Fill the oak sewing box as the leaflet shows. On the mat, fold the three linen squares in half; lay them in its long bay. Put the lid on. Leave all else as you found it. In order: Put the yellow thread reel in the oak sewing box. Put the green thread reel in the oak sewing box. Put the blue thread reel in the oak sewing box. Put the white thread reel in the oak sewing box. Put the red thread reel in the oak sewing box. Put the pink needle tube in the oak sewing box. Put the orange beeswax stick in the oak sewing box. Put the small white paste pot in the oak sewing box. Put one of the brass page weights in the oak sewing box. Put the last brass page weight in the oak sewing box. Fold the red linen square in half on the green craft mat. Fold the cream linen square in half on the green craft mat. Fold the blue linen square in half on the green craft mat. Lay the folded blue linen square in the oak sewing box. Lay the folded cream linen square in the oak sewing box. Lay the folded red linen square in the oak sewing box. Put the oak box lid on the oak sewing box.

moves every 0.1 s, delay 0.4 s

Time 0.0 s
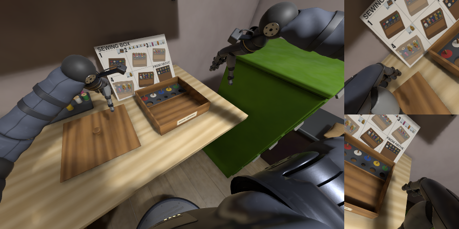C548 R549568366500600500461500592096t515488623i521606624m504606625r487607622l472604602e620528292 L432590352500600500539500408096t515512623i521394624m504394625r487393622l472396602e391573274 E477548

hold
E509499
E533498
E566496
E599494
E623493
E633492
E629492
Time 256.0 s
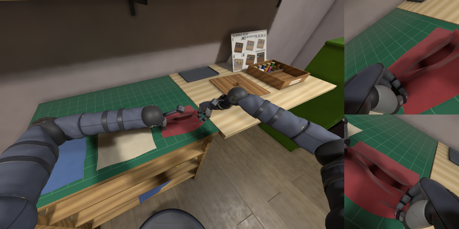C545 R538621362483597484450506587000t516541623i518553624m507545563r490543556l478542551e613579290 L489621347519598500524495403000t516456622i517444624m506456565r490458558l478459553e406576308 E500545

Lt501488496i502512496m500500498r500500498l500499498
R500500500t502498503i499503503m499499511r500497510l501497508 Lt502484494i503516494m500500497r500500497l501500497
Rt502499502 L500500500t501494498i501506498m500500497l501499497
Rt502495502i499505502m500500506r500499506l500499504 Lt500496498i500504498m500500497r500500498
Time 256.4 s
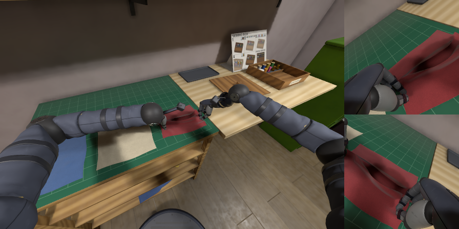C545 R538618362483597484450505587000t514543622i518551623m507545563r490543556l478542551e613578290 L490618347520598500524495403000t515458625i516445626m506457574r490459566l479461560e406575308 E500545

R500502498t502495500m500500502r500500502l500500502 L501502498t500499499i500502499m500500499
R500504496499500499500t501497500i500501499m500500502r500500501 L503504496499500500500t500501499i500500499m500500502r500500501l500500501
R500506495498499499500t500494500i499505499m500500502 L504505494498501499500t500510500i499493500m500500504r500501503l500500502
R499505495498499499500t500498500i500502500r500500501 L505505494498501499500t500505500i499497500
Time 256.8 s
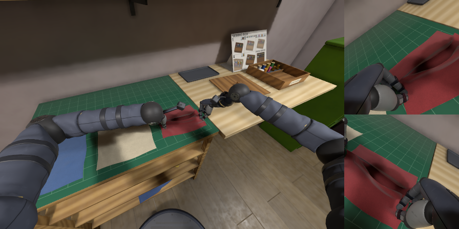C545 R538617362483597484450506587000t513541624i516554626m506543571r490540563l479539557e613577290 L490617347519598500524495403000t515456624i518447626m506457572r490459563l479461557e406575308 E500545

R499505495t500493500i499508500 L504506495498500499500t500512500i498490500r500500502l500500502
R499505495499500499500t500497500i499503500 L504506495498500500500t500504500i499497500r500500501
R500506495498499499500t500492500i499508500 L504505494498500500500t500509500i499491500l500501501
R500506496498499499500 L504505494498501499500
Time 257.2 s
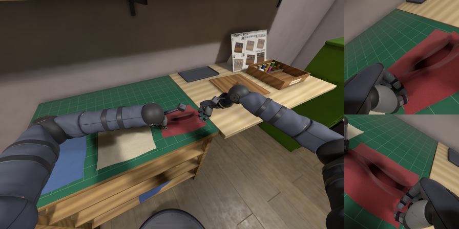C545 R538619360484597482450508586000t515535624i516558625m506544574r490540566l478539559e613578290 L491619346520598498523493403000t515462624i516443625m506457573r490460564l479460558e407576308 E500545

R500505497 L503505496
R500503498 L501504499499500500500
R500503499 L500503500
R500503500 L500503500
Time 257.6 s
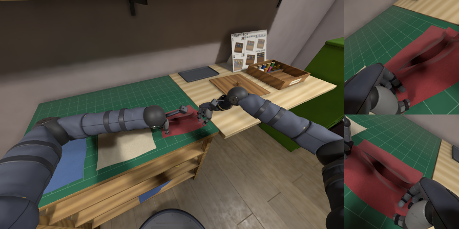C545 R538621358486597480449510586008t515531624i515563625m506544574r490540566l479539559e613578289 L492621344521598495523491403007t515469624i515437626m506457574r490460566l478461560e408577308 E500545

R500503500 L500503500i500501500
R500504500 L500503499
R501504498 L501504497
R502503495 L503504493
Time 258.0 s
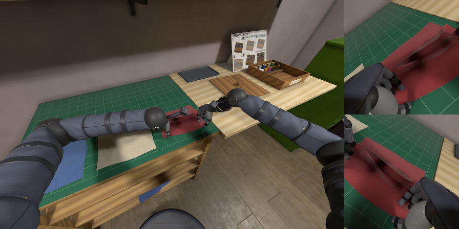C545 R538623357486597480449511585014t515526624i515567625m506544574r490540566l479539559e613579289 L493623342521598494523489403014t515474624i515432626m506457574r490460566l478461560e409578308 E500545

R503504494 L504504491
R503504493 L505504489
R503504492 L505504489i500505499
R503505492i501495499 L505504489
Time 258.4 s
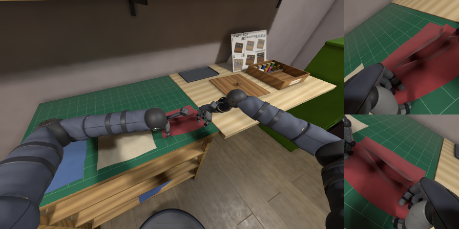C545 R538623357486597480449510585014t515526624i515567625m506544574r490540566l479539559e613579289 L493623343521598495523490403014t515474624i515432626m506457574r490460566l478461560e409579308 E500545

R504505492i501494499 L505504489i500507498
R504504491i501492499 L506504488i501507498
R504504491i501492499 L505504489i501507499
R504504492i501492499 L505503490
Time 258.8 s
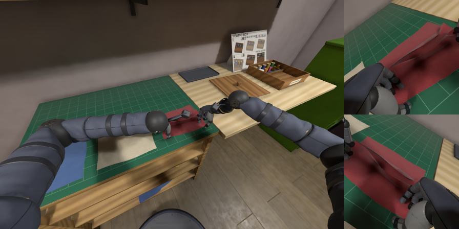C545 R539623355486597481449509586017t515526624i514572626m506544574r490540566l479539559e615579287 L495623339521598495523490403017t515474624i515428626m506457574r490460566l478461560e410579308 E500545

R504504493 L505503489e504500502
R503504493i500494499 L505503489
R503504494i500494499 L504503492i501506499
hold
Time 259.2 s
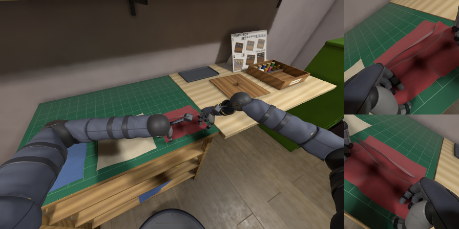C545 R540623353486597481449509586016t515526624i515569626m506544574r490540566l479539559e617579285 L496623336521598495523490403015t515474624i515432625m507457574r490460566l478461560e411580309 E500545

hold
hold
R502503496 L502503494i500503500
R504503493i500496499 L504502490
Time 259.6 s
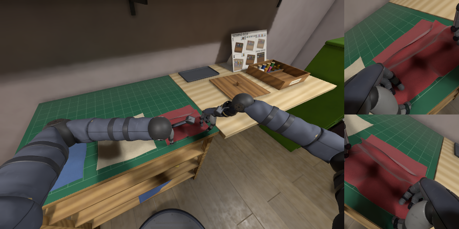C545 R541623351486597481449509586015t515526624i515567625m506544574r490540566l479539559e618579283 L498623333521598495523490403014t515474624i515433625m507457574r490460566l478461560e413580309 E500545

R505503491 L505503488i500503500
R505503492 L505503488
R504503493i500498500 L504503488i500503499
R504503493 L504503489
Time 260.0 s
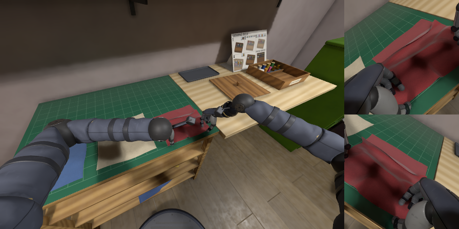C545 R542623350486597480449510585014t515526624i515566625m506544574r490540566l479539559e619578283 L498623331521598495523490403014t515474624i515433625m507457574r490460566l478461560e413580309 E500545

R504503492i500499500 L504503489
R504503491 L505503488
R504503491 L505503488
R504504492 L504503488
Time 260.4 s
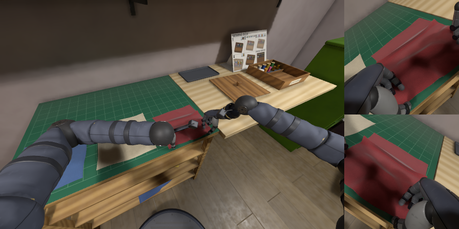C545 R543623347486597480449510585014t515526624i515566625m506544574r490540566l479539559e620578281 L500623327521598495523490403014t515474624i515433625m507457574r490460566l478461560e415581310 E500545

R504504492 L504503488
R504504492 L504503489
L503503493
L502503496
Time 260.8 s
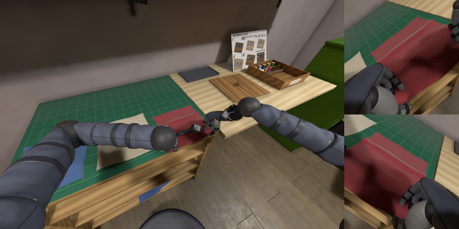C545 R545623344486597481449510586015t515526624i515568626m506544574r490540566l479539559e623577278 L501623323521598495523490403014t515474624i515433625m507457574r490460566l478461560e417583310 E500545

Ri500496499
hold
R502502498i500495499 L501502498
R502497498 L501497498i501504500
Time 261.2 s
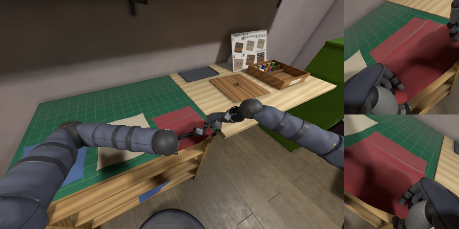C545 R545623343486597481449509586015t515526624i515568626m506544574r490540566l479539559e624577276 L502623321521598495523490403014t515474624i515432625m507457574r490460566l478461560e418583310 E500545

R500491500t500497500i500500499 L500491499t500503500i501500500e500494502
R496488510501500501500i500505500 L496489509502498500500i500496500e497490502
R492491519502501501500t500497500i500507501 L491491518503496500500t500503500i499494500e493490501
R490496526502501501500t500496500i500507501 L488496525503496500500t500504500i499493500
R489498528503501502500i500505500 L488499527503497500500
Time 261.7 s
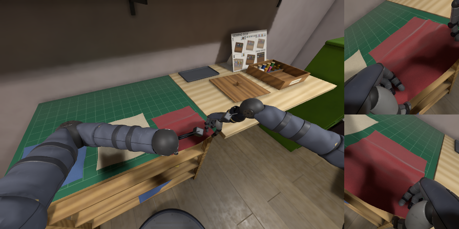C545 R545621342486597480449511585013t515526624i515564625m506544574r490540566l479539559e623576276 L502621320521598494523489403014t515474624i516435625m507457574r490460566l478461560e418582311 E500545

R489499528503501502500t501495500i500506500 L488500527503497501500t501505500i500494500
R490500528503501501500i500503500e485501518 L488500527503497501500i500497500
R490500528503500501500t500494500i499505500 L488500527503497500500t500506500i500495500
R490500527503500501500i500504500 L488500525503497500500
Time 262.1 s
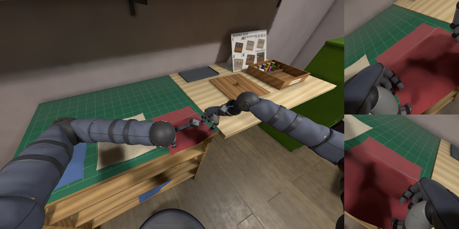C545 R542619351484597482450508586021t515522624i515572625m506544574r490540566l479539559e620577281 L499619328521598499527493404021t514478624i515428625m507457574r490460566l478461560e416580311 E500545

R492503519i500503500 L491502518503498500500
R496504510 L495504510
R498506506 L498506505
R498506505 L498506505
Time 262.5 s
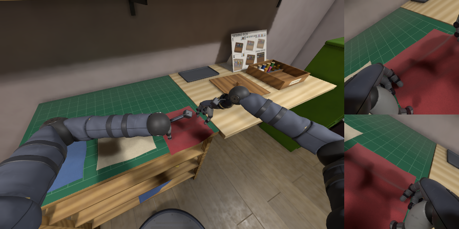C545 R538619363482597486450503587029t515516624i515577625m506544574r490540566l479539559e614578289 L493619340520598503531497405029t515484624i515423625m506457574r490460566l478461560e411578309 E500545

R499505503 L498506504e500498500
R500504501 L499505501
R500504500 L500504499
R500505500 L500504499
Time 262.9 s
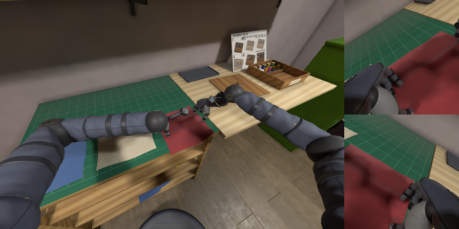C545 R536621368482597487450502587032t515514624i515579625m506544574r490540566l479539559e609580293 L491621345520598506532499405032t515486624i515421625m506457574r490460566l478461560e409579309 E500545

R500505500 L500504500
R500504500 L500504500
R500503499
hold
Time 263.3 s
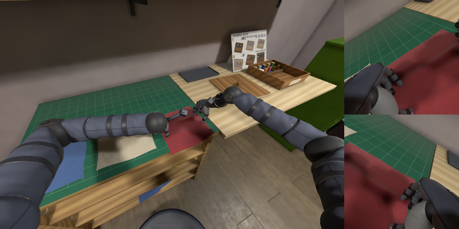C545 R536623368482597487450502587032t515514624i515579625m506544574r490540566l479539559e609581293 L491623345520598506532499405032t515486624i515421625m506457574r490460566l478461560e409579308 E500545

hold
Rt500502500 Lt500498500i500501500
R500503500499500500500t500507500i500495500m500500499r500500499 Lt500497500i500503500
Rt501511499i501490499m500500497r500500497l500500498 Lt501493500i501505500l501500499
